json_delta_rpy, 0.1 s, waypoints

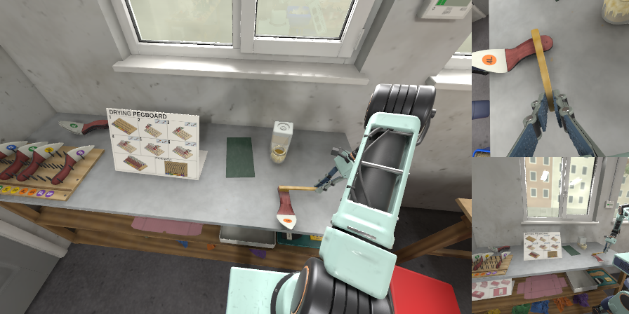R 481 -171 52, -14 46 -88, 99 4 -14, 13. Base. Head 6 49. Camera 0 143 762, 65 7 -75, 10 -99 0

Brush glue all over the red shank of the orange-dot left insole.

{"arm": {"position": {"x": -67.5, "y": -13.1, "z": 1.0}, "rotation": {"roll": 1.0, "pitch": -22.0, "yaw": -0.3}, "grip": 0.07}, "base": {"forward": -0.1, "left": -0.6, "turn_left": 0.0}, "head": {"pan": -0.2, "tilt": -0.1}}
